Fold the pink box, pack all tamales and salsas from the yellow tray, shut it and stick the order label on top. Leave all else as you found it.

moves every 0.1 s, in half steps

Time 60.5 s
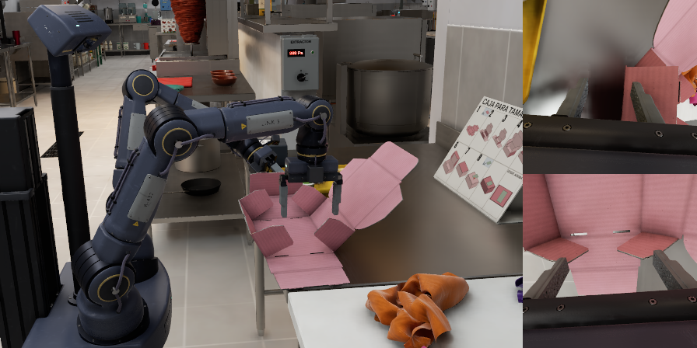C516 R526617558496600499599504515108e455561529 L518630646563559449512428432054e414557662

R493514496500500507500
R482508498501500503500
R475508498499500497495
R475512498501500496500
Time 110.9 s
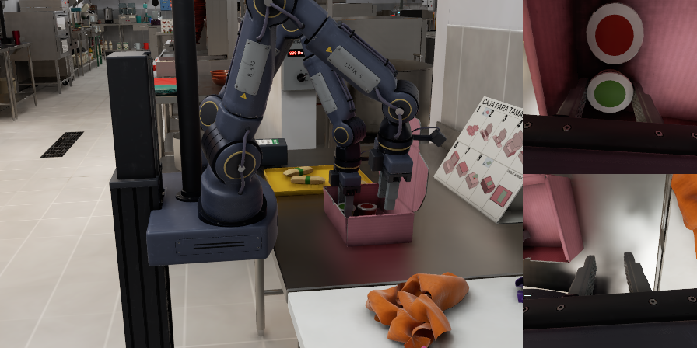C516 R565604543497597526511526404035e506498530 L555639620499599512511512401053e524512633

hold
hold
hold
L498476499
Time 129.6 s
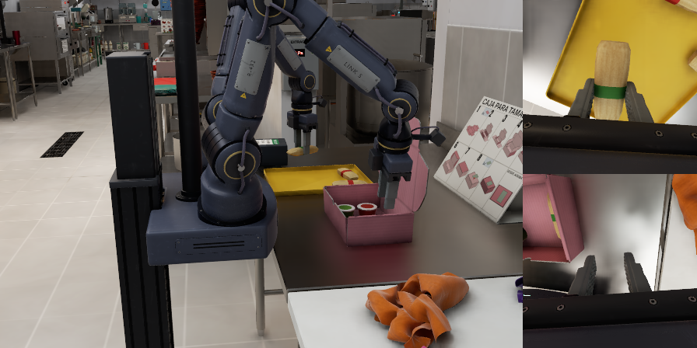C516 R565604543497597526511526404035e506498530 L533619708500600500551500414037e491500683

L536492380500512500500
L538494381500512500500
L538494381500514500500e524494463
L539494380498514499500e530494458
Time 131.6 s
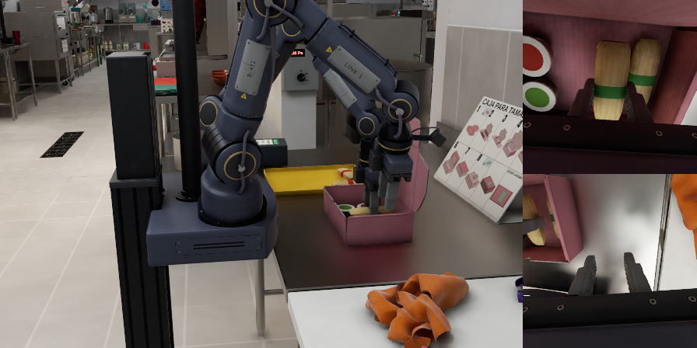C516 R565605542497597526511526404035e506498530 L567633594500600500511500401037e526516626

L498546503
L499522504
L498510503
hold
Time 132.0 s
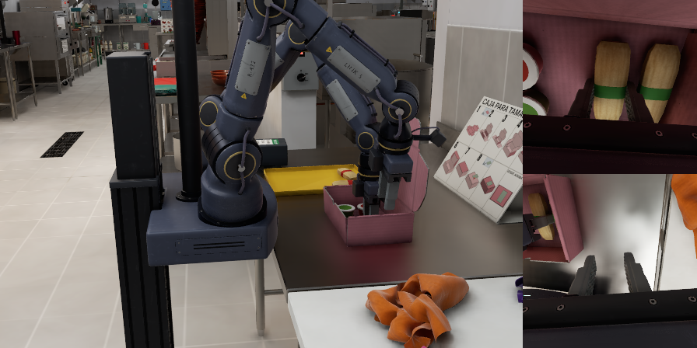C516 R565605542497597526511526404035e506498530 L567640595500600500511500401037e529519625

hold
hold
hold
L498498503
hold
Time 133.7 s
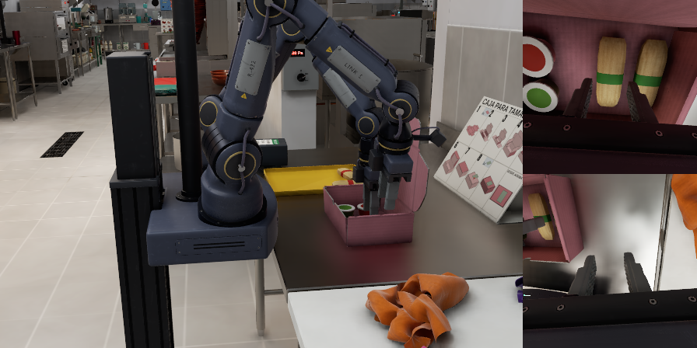C516 R565605542497597526511526404035e506498530 L567628595500600500511500401044e524513629

L491420528500510500505
L482462574500526500500
L473486609500538500503
L471492615500540500500
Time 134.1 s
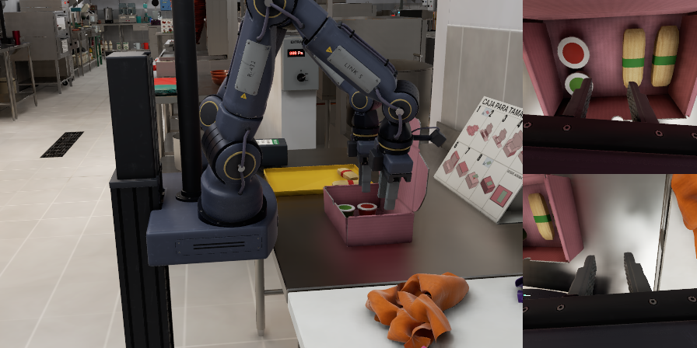C516 R565605543497597526511526404035e506498530 L564617609501600500494500400049e517505643

L474492615502540501500
L476496619502542501500
L482498618502540501500
L486500618500540500500
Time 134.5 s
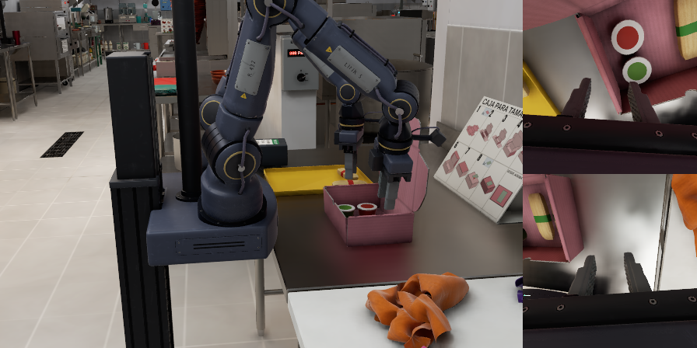C516 R565604543497597526511526404035e506498530 L560616634500600500464500407047e511502661

L489502618500540500504
L490502620502542501500
L494502618502542501505
L499504617501542498500
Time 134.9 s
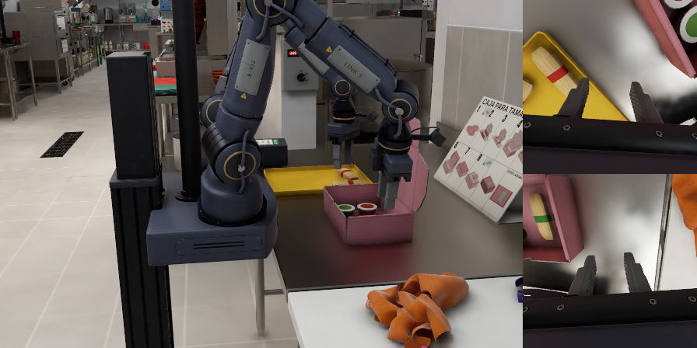C516 R565604543497597526511526404035e506498530 L558617661500600500437499422052e505502675

L508506615501540498500
L515506615502542501500
L523508614502542501503
L530510614501542498500
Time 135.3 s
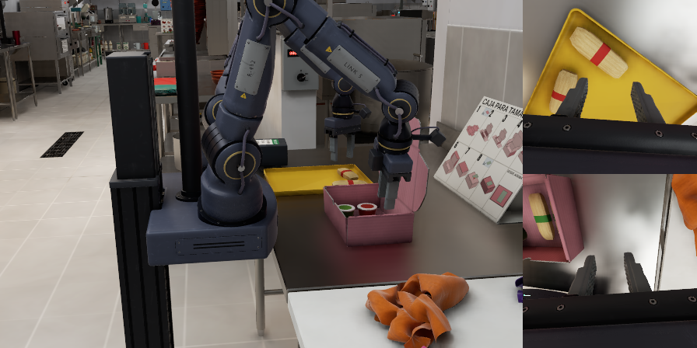C516 R565604543497597526511526404035e506498530 L562618686500600500416499446055e505506685

L533512613501542498500
L534512609501540498500
L526508587500532500500
L511502538
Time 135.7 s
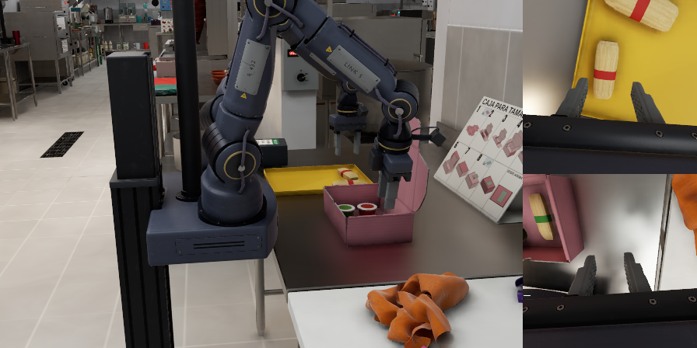C516 R565604543497597526511526404035e506498530 L569621708500600499404499471055e509514694

L500498507501504498504
hold
hold
hold
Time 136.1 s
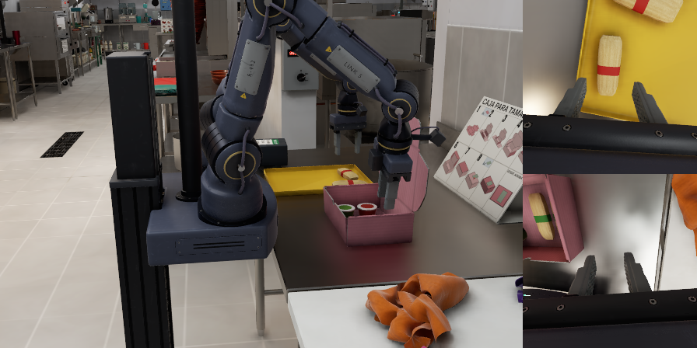C516 R565604543497597526511526404035e506498530 L569621710500600500404500473059e509514695

L500500500500500500497
hold
L498498499
hold
hold
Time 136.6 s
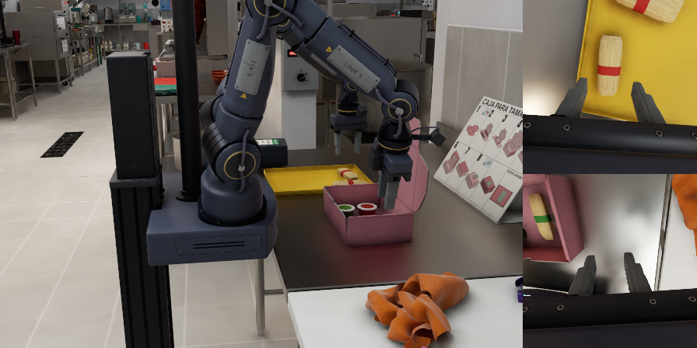C516 R565604543497597526511526404035e506498530 L569621710500600499404500473056e509514695

hold
hold
hold
L498500496
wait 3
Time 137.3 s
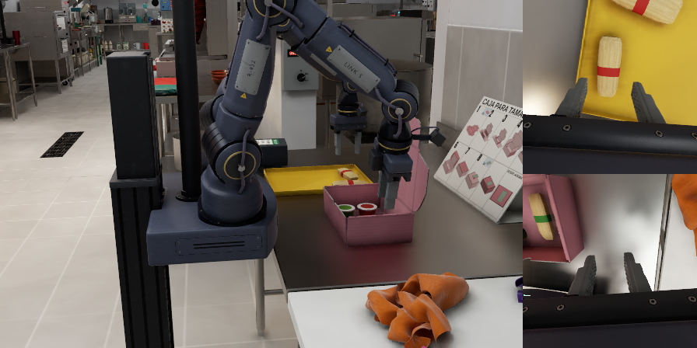C516 R565604543497597526511526404035e506498530 L569621709500600500404500473056e509514695

L499528502
L499558504
L499566504
L499556502
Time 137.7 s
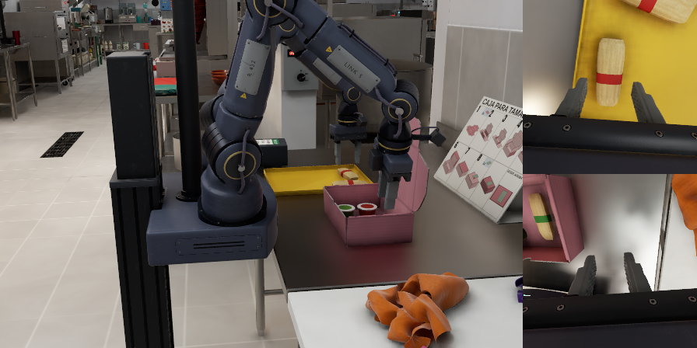C516 R565604543497597526511526404035e506498530 L570631710500600499404500473056e514518697

L497548501
L498540499
L498524499
hold
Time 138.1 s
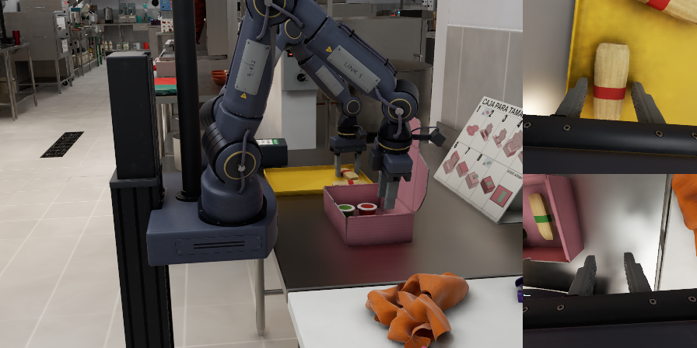C516 R565604543497597526511526404035e506498530 L570640710500600499404500473056e518523698

hold
L498498499501500498497
hold
hold
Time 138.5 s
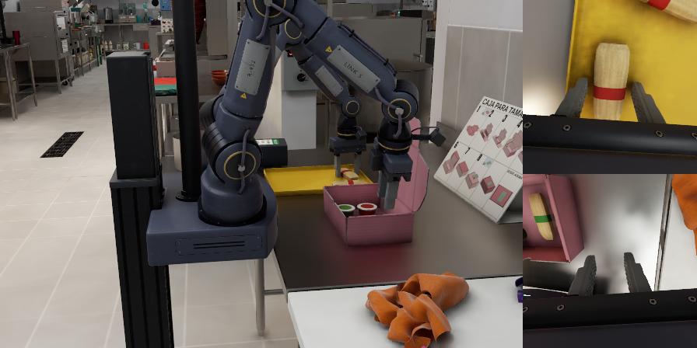C516 R565604543497597526511526404035e506498530 L570640710501600500404501473056e518523698

hold
L498498499500500500497
hold
L498498499500500500497
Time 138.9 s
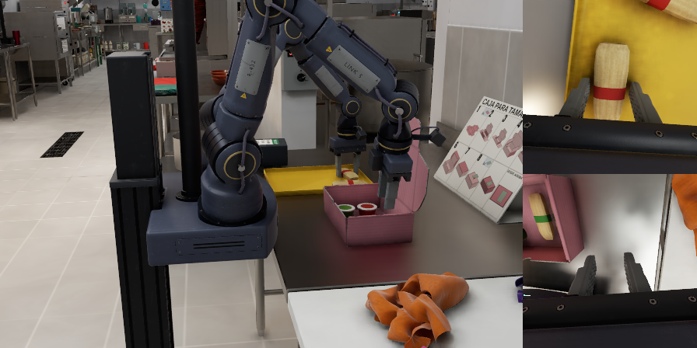C516 R565604543497597526511526404035e506498530 L570640710501600500404501473050e518523698

hold
L498498499500500500497
hold
L498498499500500500497
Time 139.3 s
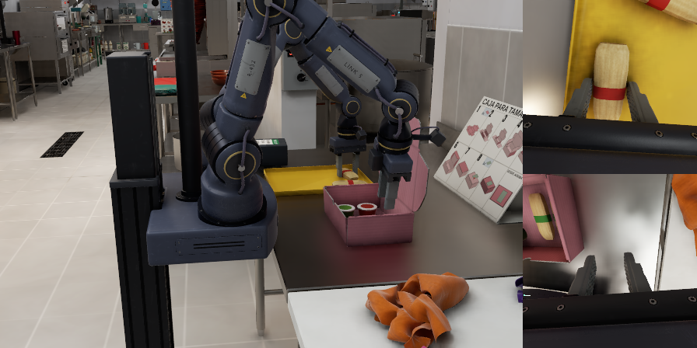C516 R565604543497597526511526404035e506498530 L570640710501600500404500473044e518523698

hold
L498498499500500500497
hold
L499500502500500500497
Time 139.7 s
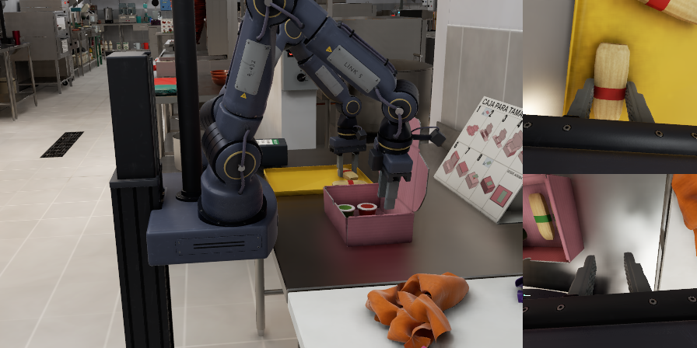C516 R565604543497597526511526404035e506498530 L570640710500600500404500473038e518523698

hold
L498494499500500500497
L498460499
L498424499
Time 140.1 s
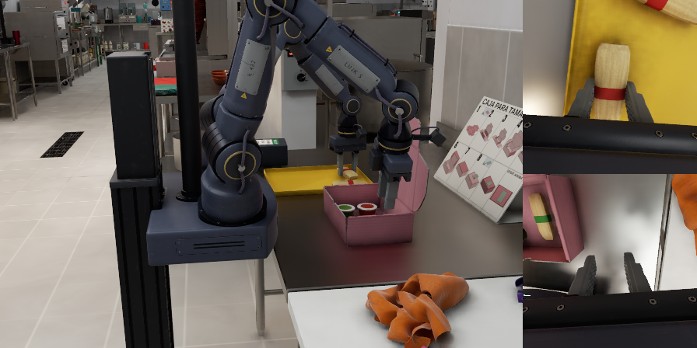C516 R565604543497597526511526404035e506498530 L570637710500600500404500473037e517521698

L498406499
L498414499
L500446500
L498482499
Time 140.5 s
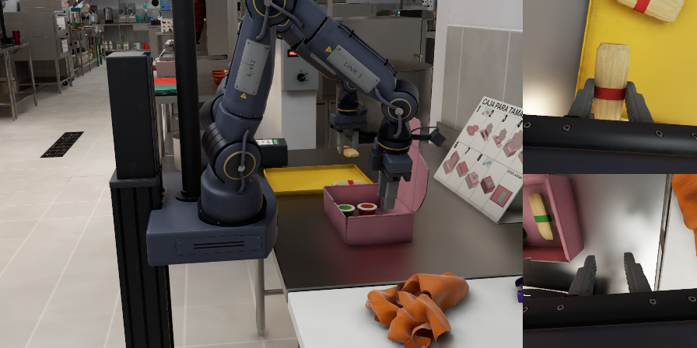C516 R565604543497597526511526404035e506498530 L570620710500600500404500473037e509513695

hold
hold
L482494447500480500500
L466490396500460500500
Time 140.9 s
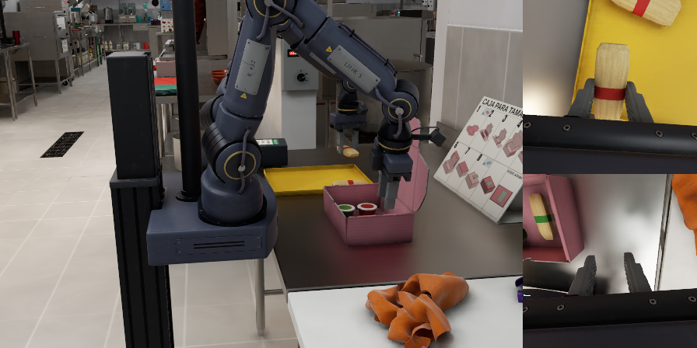C516 R565604543497597526511526404035e506498530 L568620706500600500405500467037e508512693

L459488377500452500500
L459488374500448500500
L466490377500450500500
L473492374500450500500
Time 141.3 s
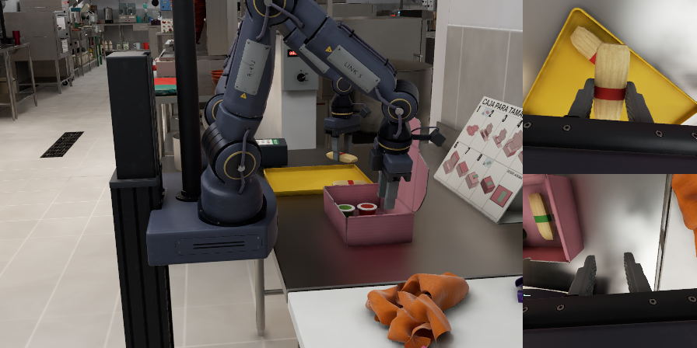C516 R565604543497597526511526404035e506498530 L560617678501600500424501435037e504504682

L486494373499450502500
L495494370499448502500
L502494370499450502500
L505494369498450499500
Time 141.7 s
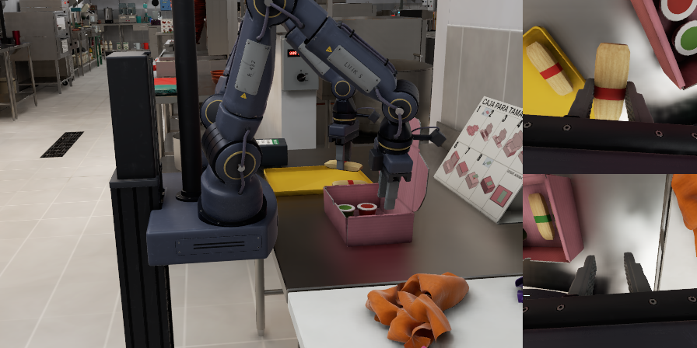C516 R565604543497597526511526404035e506498530 L559616651500600501453500412037e507502670

L509496371498450499500e530498419
L511496375500450500500e529504413
L520498372500448500500
L526504378498450499500
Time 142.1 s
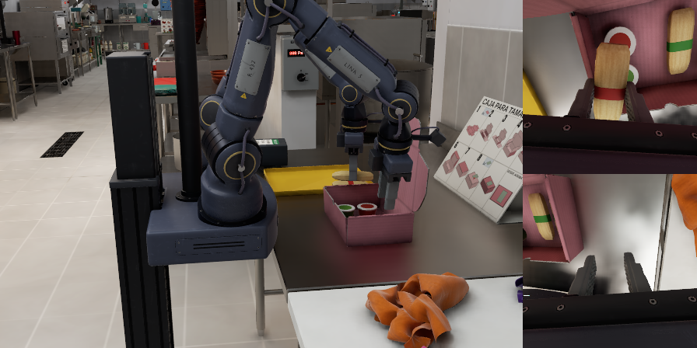C516 R565605543497597526511526404035e506498530 L561616622500600501490501401037e514503651

L525532404498462499500
L519562431498472499500
L509582468498484499500
L503584492
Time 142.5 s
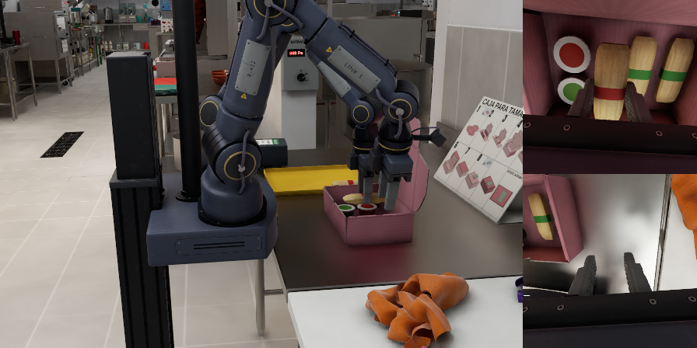C516 R565605542497597526511526404035e506498530 L566628606500600501512501401037e523510635

L499570504
L498546506
L498524503
hold
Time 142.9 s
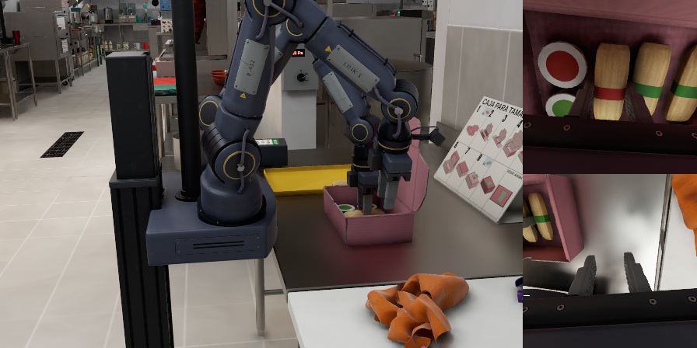C516 R565604543497597526511526404035e506498530 L565638607500600500512500401037e528516633

L500508500
hold
hold
hold
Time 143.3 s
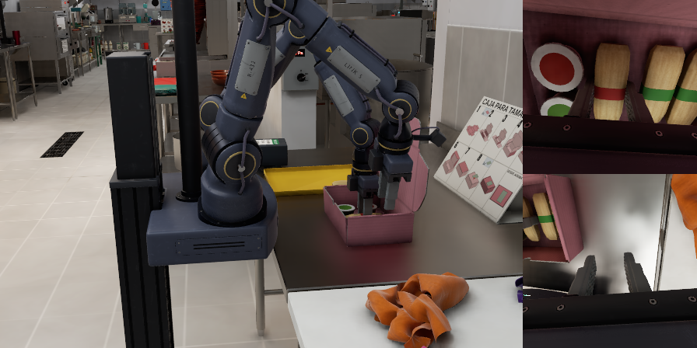C516 R565604542497597526511526404035e506498530 L566639606500600500512500401037e529516632

L498498503
L497496505
hold
L499498502
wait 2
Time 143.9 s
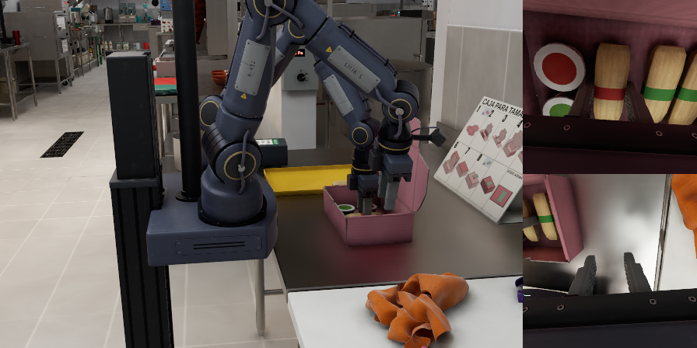C516 R565605542497597526511526404035e506498530 L566639607500600500512500401037e529516632

L499498502500500500507
hold
hold
hold
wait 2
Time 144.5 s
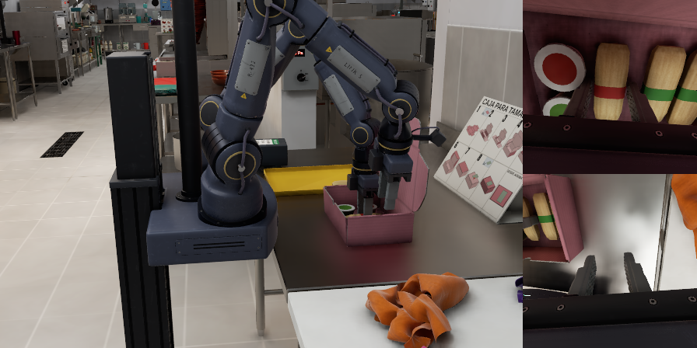C516 R565604542497597526511526404035e506498530 L566639607500600500512500401044e529516632

L497476501
L497436501
L496410502
L498402503
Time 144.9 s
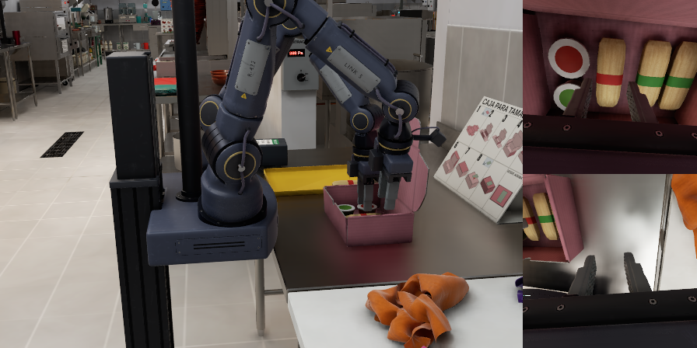C516 R565604542497597526511526404035e506498530 L566628607500600500512500401044e523510636

L491418528497502501505
L476454573496504499500
L469484609496504499504
L470494622494504501500
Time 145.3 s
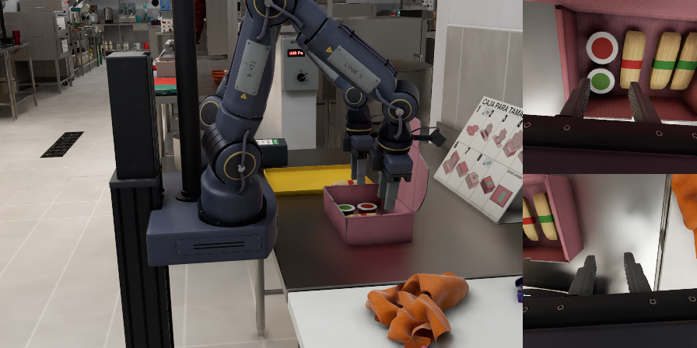C516 R565605543497597526511526404035e506498530 L562616620501600498509497400049e513502650

L477496622494504501500
L484500622494504501500
L488502619496506499504
L491502619496506499500
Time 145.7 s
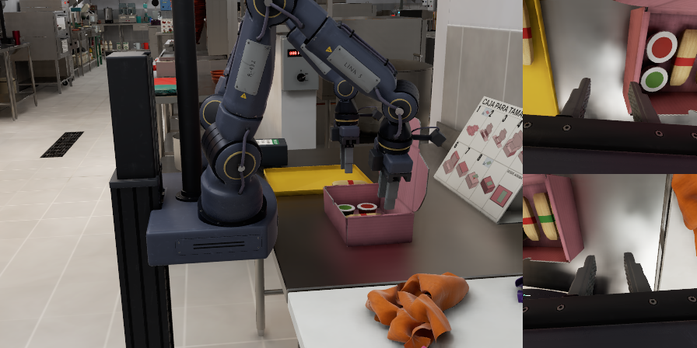C516 R565604543497597526511526404035e506498530 L559616643500600493507493400048e507501667

L494502621494504498506
L499504621493504500500
L517510612494504501500
L549520600496504499500
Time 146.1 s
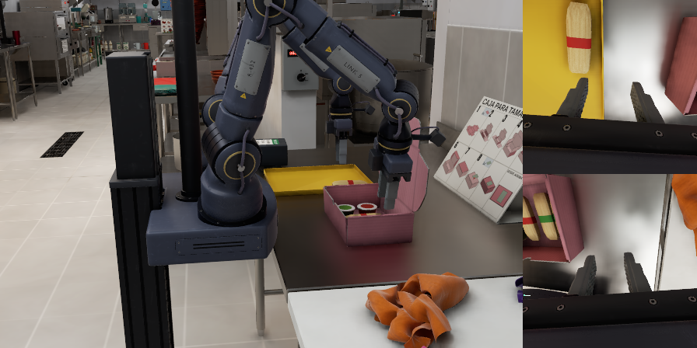C516 R565604543497597526511526404035e506498530 L559617670500599488503488401054e505503679

L553520569496504499500
L528510530
L504500505501500498505
hold
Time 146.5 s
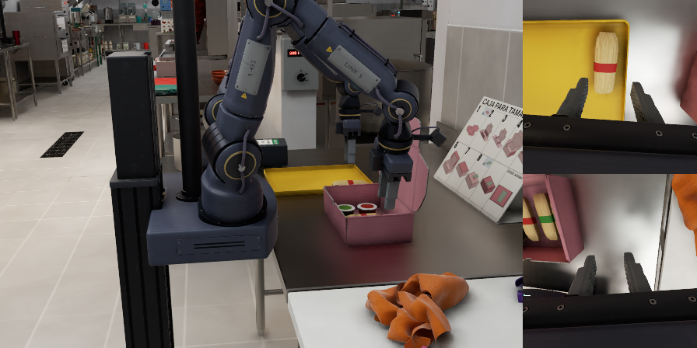C516 R565604543497597526511526404035e506498530 L567620682500599485501485401054e511508683

hold
hold
L500500500500500500505
L498500499500500500497
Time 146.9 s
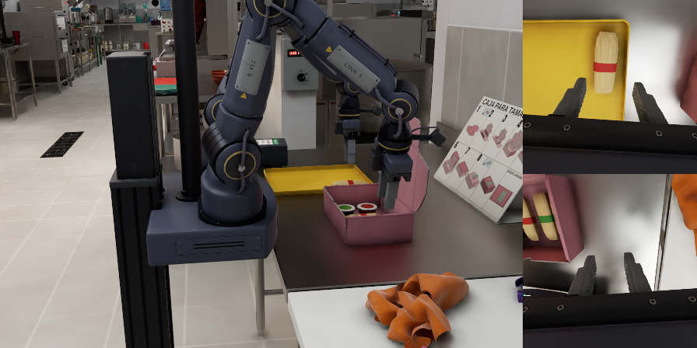C516 R565604543497597526511526404035e506498530 L567620682500599486501486401059e511508683

hold
L497498501
hold
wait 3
L499498497
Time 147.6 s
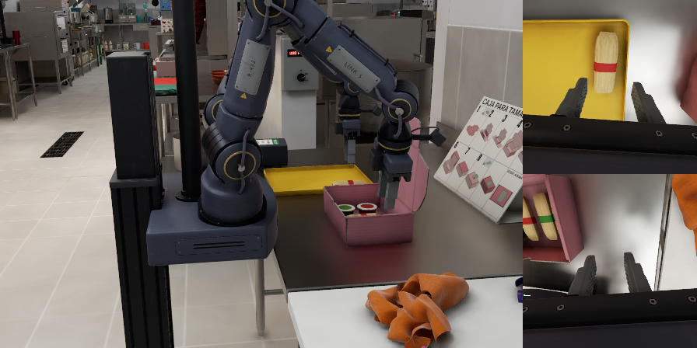C516 R565604543497597526511526404035e506498530 L567620682500599486501486401056e511508683

L499500497
L499500497
hold
hold
hold
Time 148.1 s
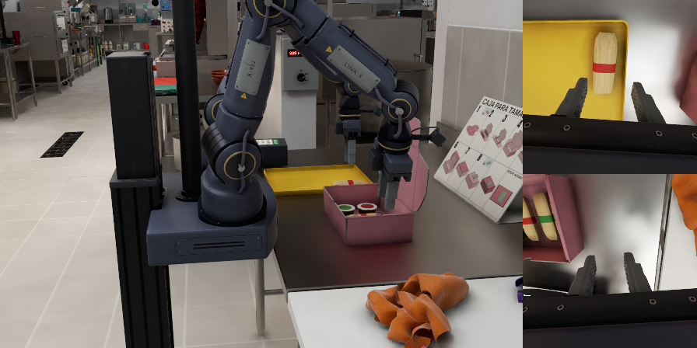C516 R565604543497597526511526404035e506498530 L567620681500599486501486401056e511508683

L497542498488500499500
L498584496478500500500
L498588499484500499500
L498564499
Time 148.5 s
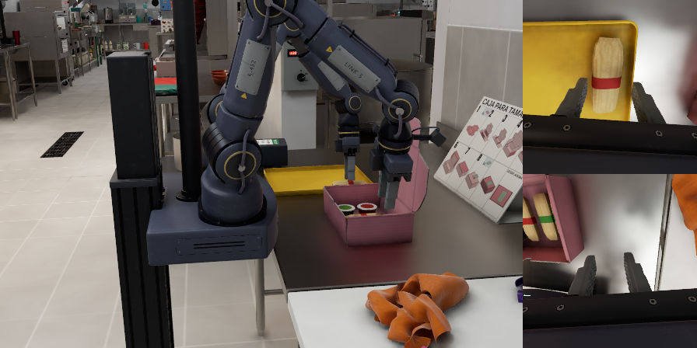C516 R565604543497597526511526404035e506498530 L567636681500597476501476403056e518516689

L497534498
hold
hold
L497498501500500500497
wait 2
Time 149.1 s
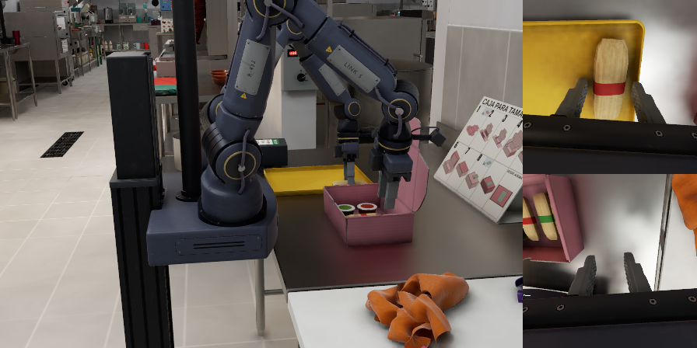C516 R565604543497597526511526404035e506498530 L567639681501597476501476403056e520518690

hold
hold
L498500499500500500497
hold
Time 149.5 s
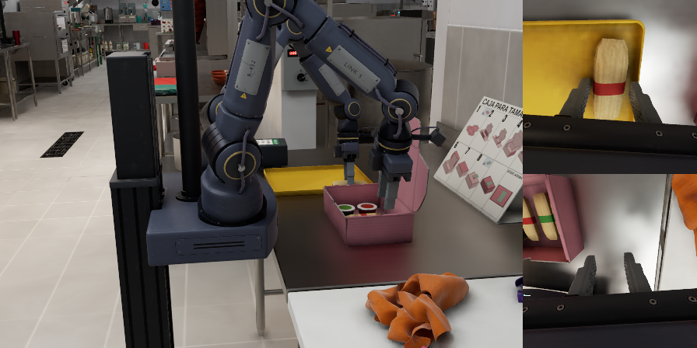C516 R565604543497597526511526404035e506498530 L567639681500597476501476403050e520518690

L500498500500500500497
hold
L498498499500500500497
hold
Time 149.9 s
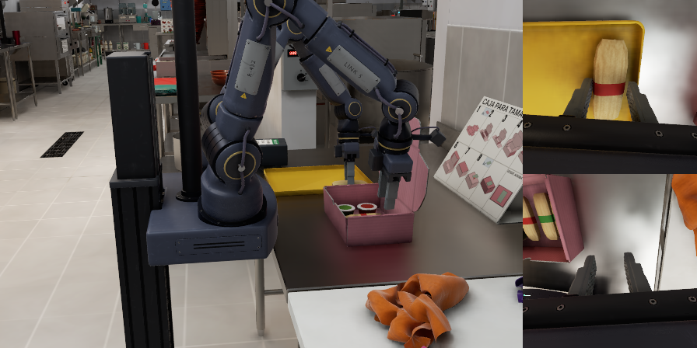C516 R565604543497597526511526404035e506498530 L567639681500597476501476403044e521519690

L497500501500500500497
hold
L498498499500500500497
hold
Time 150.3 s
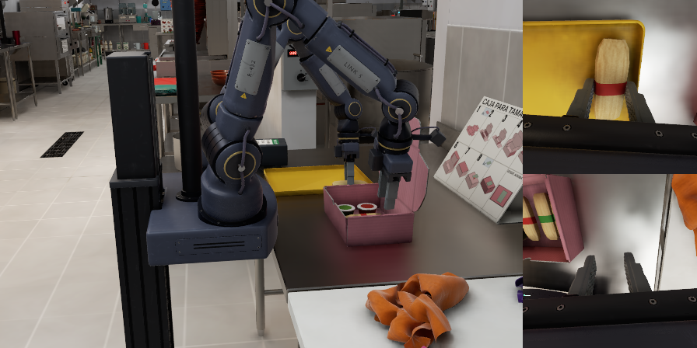C516 R565604543497597526511526404035e506498530 L567639681500597476501476403039e521519690

L498498499500500500497
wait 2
L499492502
L499460502
L500424500
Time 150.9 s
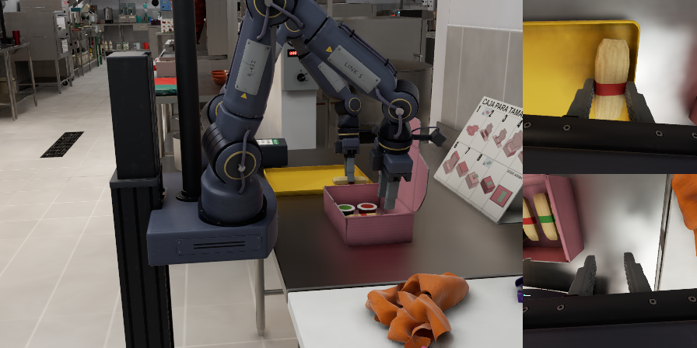C516 R565604543497597526511526404035e506498530 L567633681500597476501476403038e519517689

L498406499
L498414499
L498448499
L497482501
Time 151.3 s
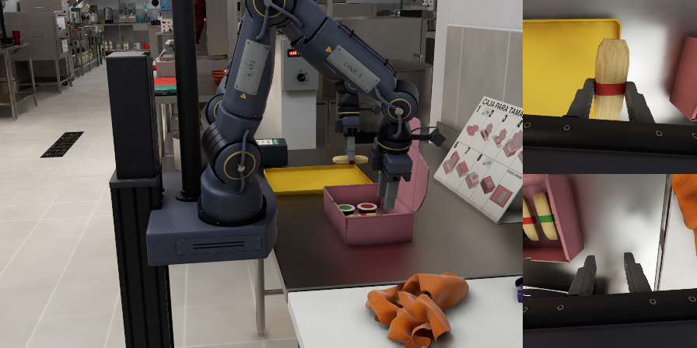C516 R565604543497597526511526404035e506498530 L567619681500597476501476403038e510509686

hold
hold
L498498499500500500513
hold
hold
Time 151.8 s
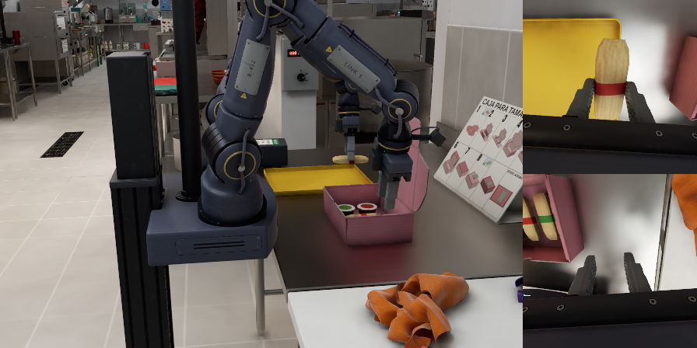C516 R565604543497597526511526404035e506498530 L567619681500597476501476403046e509509686

hold
L501504498
L513528492500496500500
L523554484500492500500
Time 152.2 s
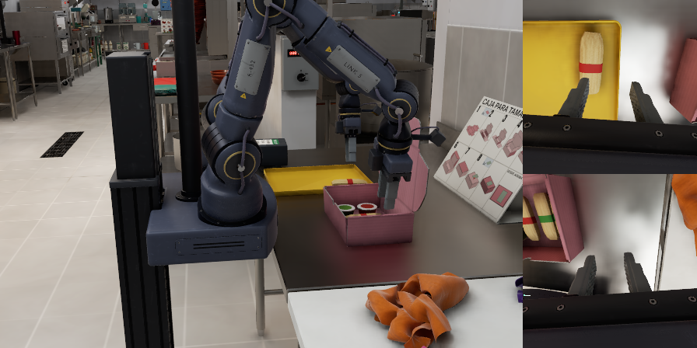C516 R565604543497597526511526404035e506498530 L568621680500597476502476403051e512510686

L516566487500494500500
L506564494
L498556499
L497546501
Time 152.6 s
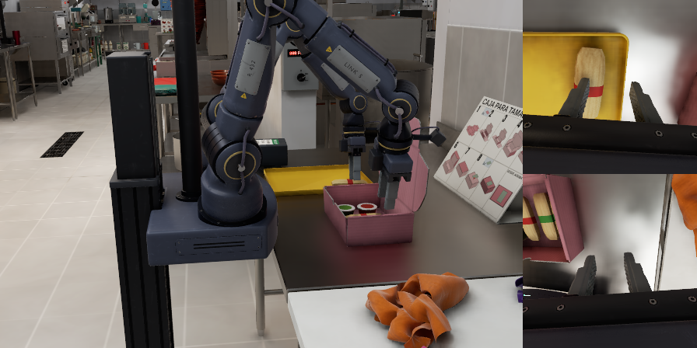C516 R565604543497597526511526404035e506498530 L571634678501597476505476403051e520517687

L496540499498500499497
hold
L496538495
L496538492492500502497
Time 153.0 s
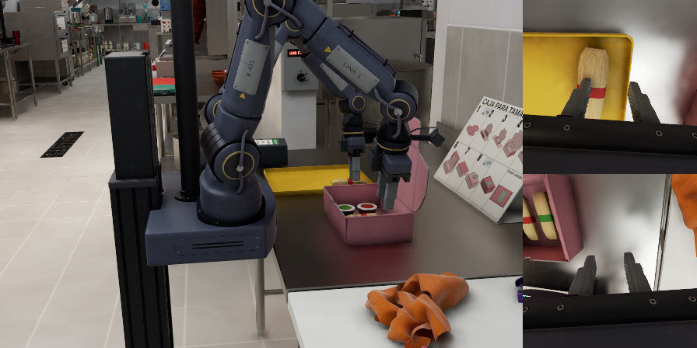C516 R564605542497597526511526404035e507498530 L571634679502598480505479402047e521516686

L497536491492500502497
L495536489490500501497
L496536492490500501497
hold
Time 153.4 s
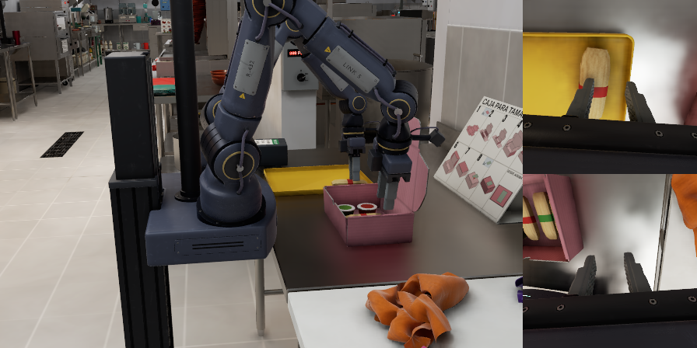C516 R564604542497597526511526404035e506498530 L571634680501598480505480402039e521516686

L498536489490500501497
hold
L497534486490500501497
hold
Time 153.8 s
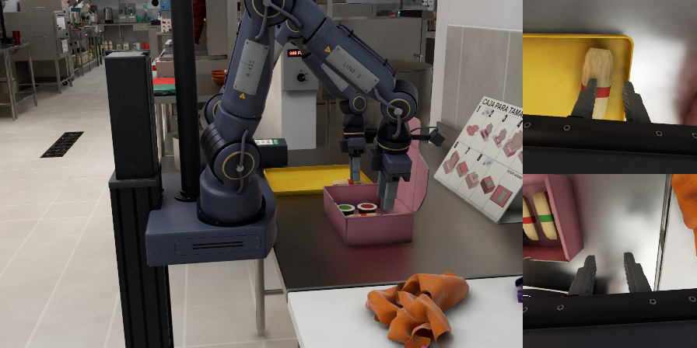C516 R564604542497597526511526404035e506498530 L571634679501598480505480402032e521517686

L493534493490500501497
hold
L492534494493500500497
hold
